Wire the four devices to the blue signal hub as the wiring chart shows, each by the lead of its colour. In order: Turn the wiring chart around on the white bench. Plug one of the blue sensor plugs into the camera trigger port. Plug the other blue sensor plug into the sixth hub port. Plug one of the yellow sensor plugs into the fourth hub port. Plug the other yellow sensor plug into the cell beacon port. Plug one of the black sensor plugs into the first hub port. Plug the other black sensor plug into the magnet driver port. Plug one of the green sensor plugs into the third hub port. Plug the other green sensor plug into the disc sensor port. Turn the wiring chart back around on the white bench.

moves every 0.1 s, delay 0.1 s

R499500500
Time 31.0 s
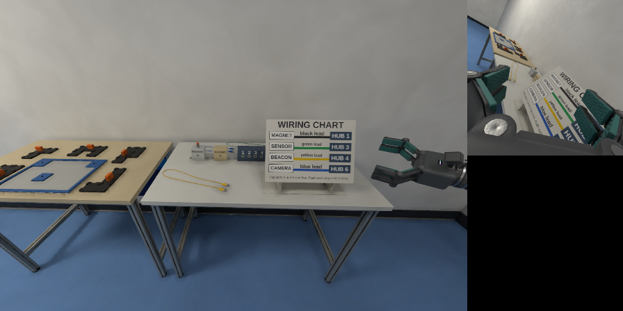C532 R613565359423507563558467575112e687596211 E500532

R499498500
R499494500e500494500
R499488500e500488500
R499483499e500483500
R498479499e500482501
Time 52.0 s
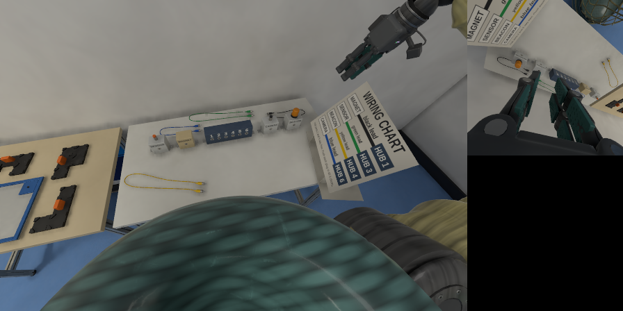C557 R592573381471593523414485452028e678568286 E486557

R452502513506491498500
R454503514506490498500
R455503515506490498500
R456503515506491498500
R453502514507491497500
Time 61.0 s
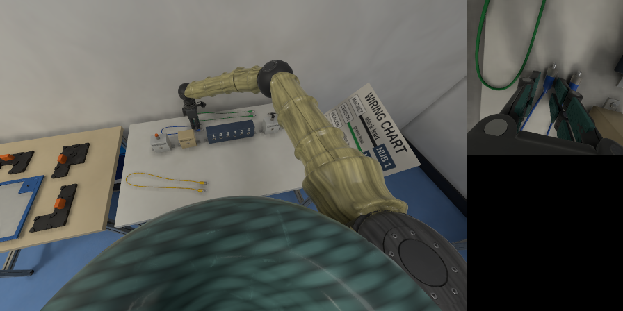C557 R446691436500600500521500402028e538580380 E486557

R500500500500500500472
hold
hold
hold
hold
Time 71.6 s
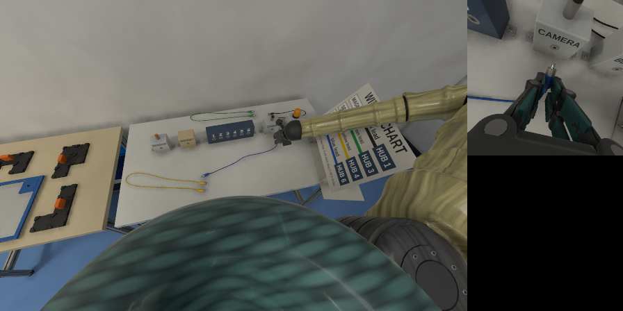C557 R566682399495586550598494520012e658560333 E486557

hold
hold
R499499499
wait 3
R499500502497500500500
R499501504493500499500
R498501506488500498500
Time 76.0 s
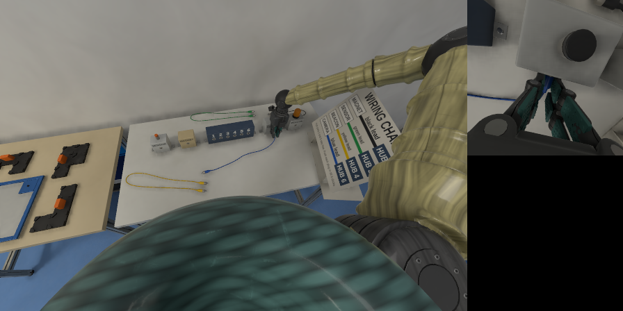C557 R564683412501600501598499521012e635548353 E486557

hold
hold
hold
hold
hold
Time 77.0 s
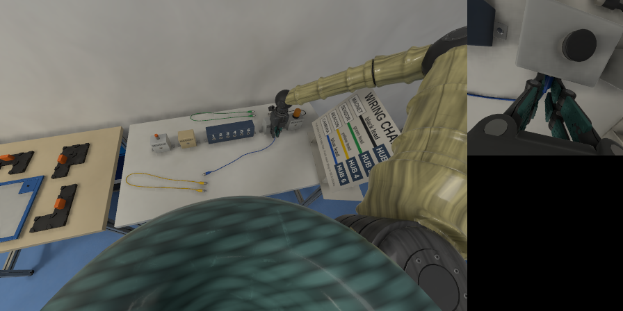C557 R564683412501600501598499521012e635548353 E486557

hold
hold
hold
hold
hold
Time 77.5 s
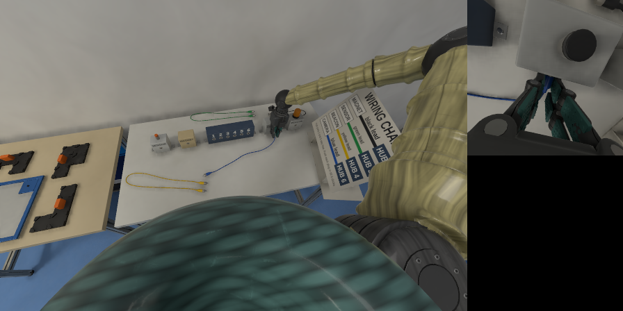C557 R564683412501600501598499521012e635548353 E486557

hold
hold
hold
hold
hold
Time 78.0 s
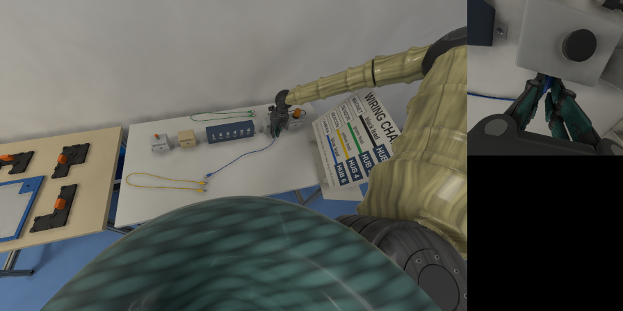C557 R564683412501600501598499521012e635548353 E486557

hold
hold
hold
hold
hold
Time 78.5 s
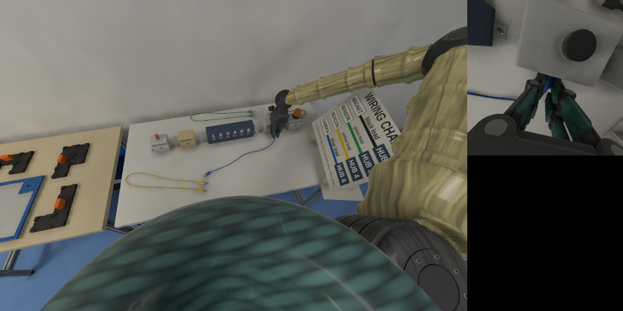C557 R564683412501600501598499521012e635548353 E486557

hold
hold
hold
hold
hold
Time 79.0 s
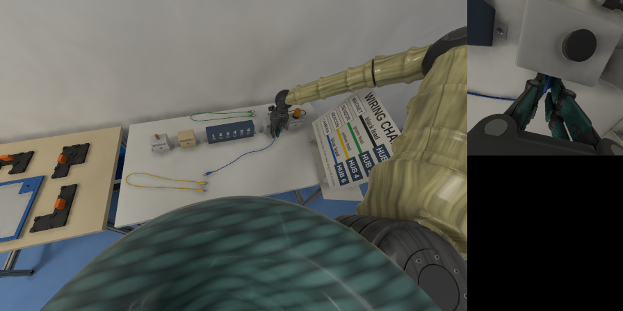C557 R564683412501600501598499521012e635548353 E486557

hold
hold
hold
hold
hold
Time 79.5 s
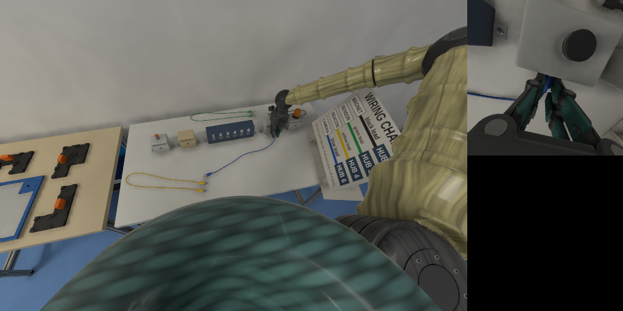C557 R564683412501600501598499521012e635548353 E486557

hold
hold
hold
hold
hold
hold
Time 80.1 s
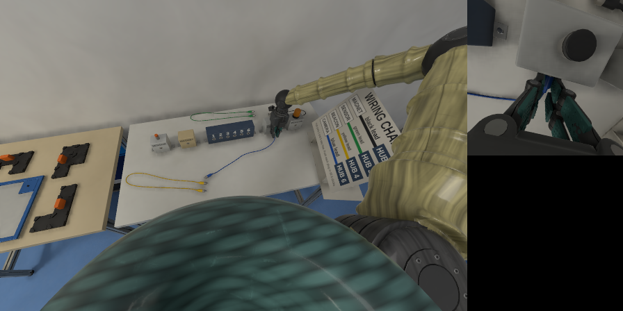C557 R564683412501600501598499521012e635548353 E486557

hold
hold
hold
R498499498
hold
R498499499500499501515
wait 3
R500499499
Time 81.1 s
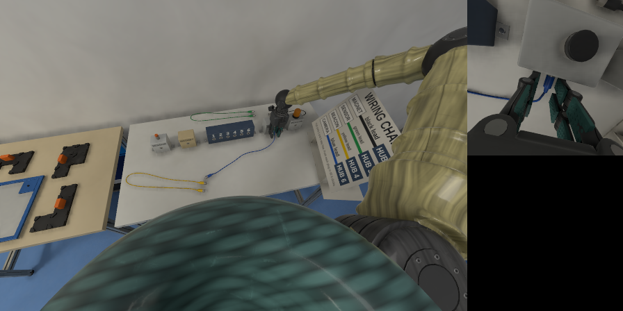C557 R563683412500600501598500522027e635549354 E486557

R500495499
R500489498
R498482495501501500500e508493492
R493478490502503500500e510491490
R483479483505507502500
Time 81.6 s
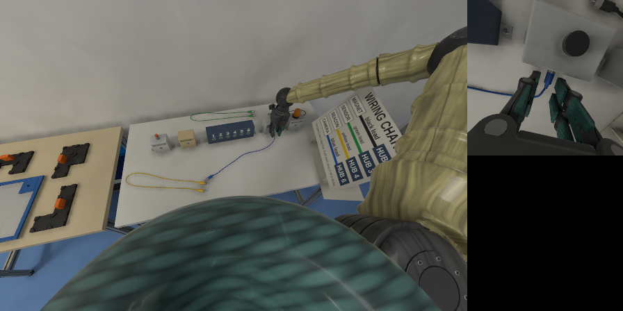C557 R563679411500600501598500521028e637546351 E486557

R473485477508510503500
R464491472510513504500e501494498
R459495468511515506500e497501502
R457496466511516508500e497507504
R457497466510516508500e496513507
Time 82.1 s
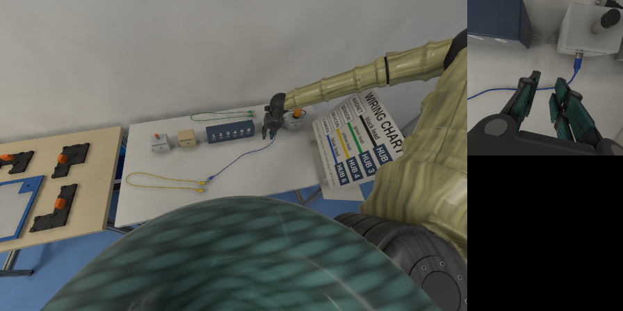C557 R548672398495598517600505502027e639542349 E486557

R457498466508516509500e493518510
R457499466505516510500e490520512
R457499466502515510500e487521514
R457500466500515511500e485523515
R457500466500515511500e482524517
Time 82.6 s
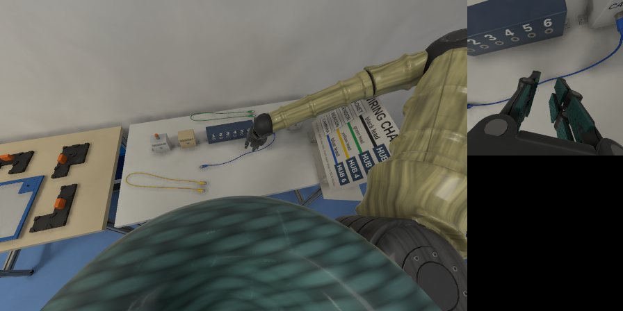C557 R525670380487594532594522474027e633551355 E486557

R457500466500515511500e478527518
R457500466499514511500e473529518
R457501466498514511500
R458503466498514511500
R458507466498514511500e466539517
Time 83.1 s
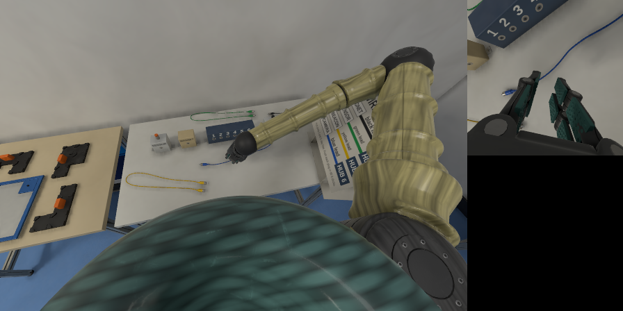C557 R501670362478591536577539450028e619566366 E486557

R458509466498514511500e464544515
R458509466497514511500e460546512
R459509468497513511500
R463509470497511510500
R472506477498508508500
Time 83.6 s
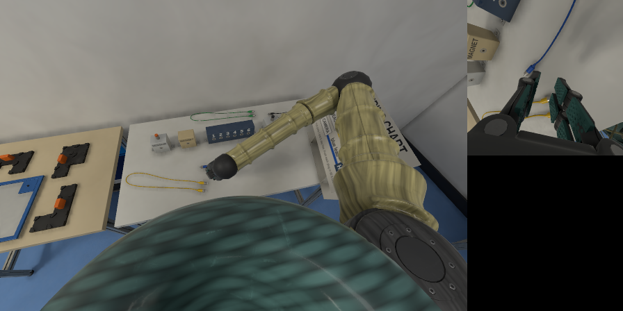C557 R479675344470587539552549430027e598588373 E486557

R482503485499506505500e482524500
R492502493499503503500e493514498
R498501498
hold
hold
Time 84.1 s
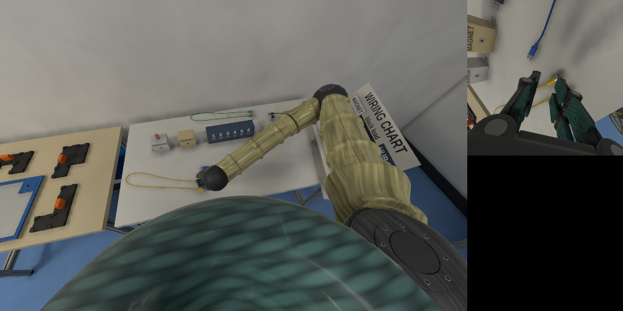C557 R470677337466586539541551424027e589598374 E486557

hold
hold
hold
R501500500
hold
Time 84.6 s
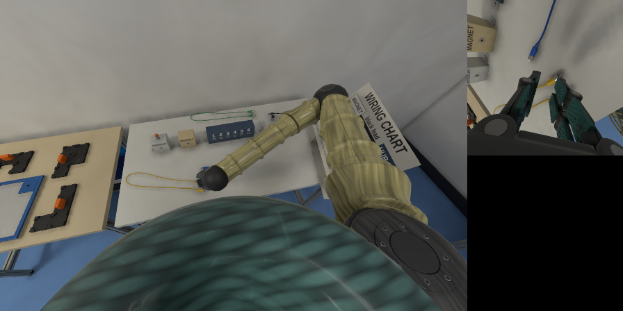C557 R470677337466586539541551425027e589598374 E486557

R500500500
hold
hold
hold
hold
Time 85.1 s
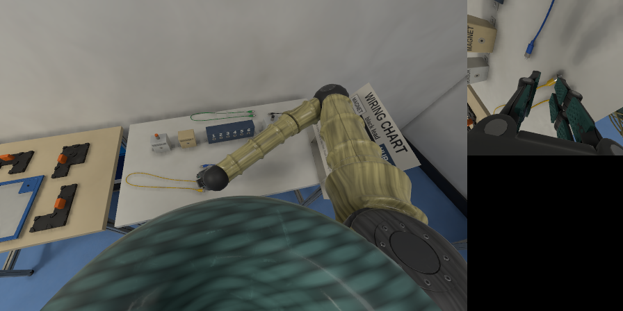C557 R470677337466586539541551425027e590598374 E486557

hold
hold
hold
hold
hold
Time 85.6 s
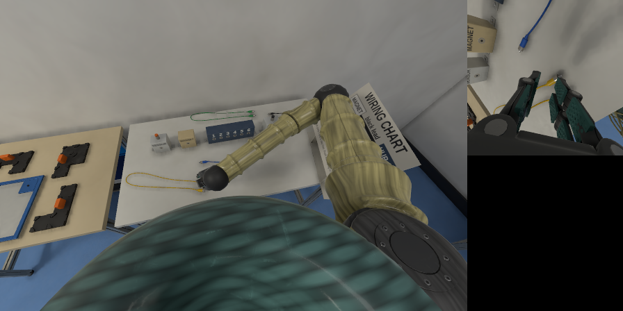C557 R470677337466586539541551425027e590598374 E486557

hold
hold
hold
hold
hold
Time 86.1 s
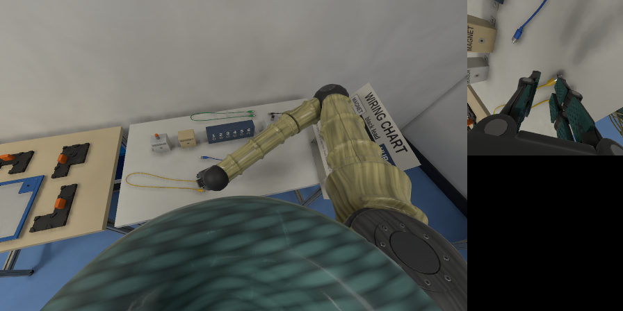C557 R470677337466586539541551425027e590598374 E486557

hold
hold
hold
hold
hold
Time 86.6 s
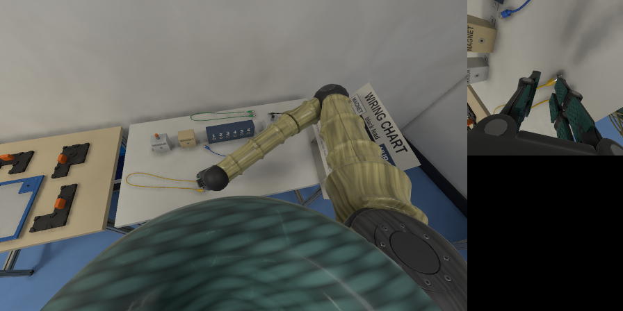C557 R470677337466586539541551425027e590598374 E486557

hold
hold
hold
hold
hold
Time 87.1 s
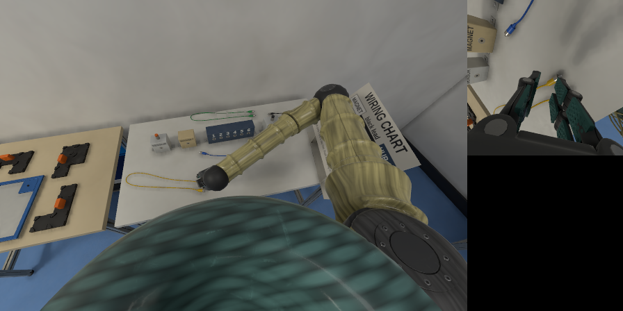C557 R470677337466586539541551425027e590598374 E486557

hold
hold
hold
hold
hold
